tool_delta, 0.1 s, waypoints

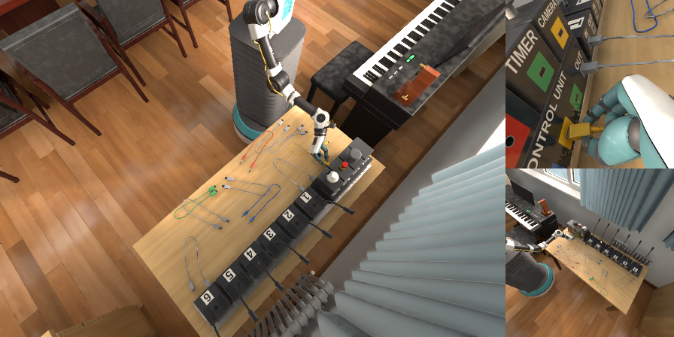R 372 1151 463, 56 56 -61, -79 13 -60, 2, tips 8 37 123, 15 62 127, 7 45 63, -10 43 56, -22 42 51. Base. Camera 1199, 0 94 35, 100 0 0

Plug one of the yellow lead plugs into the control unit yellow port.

R499500500503500492498t508523491i506469486m500500500r500500500l501499501 B500501500
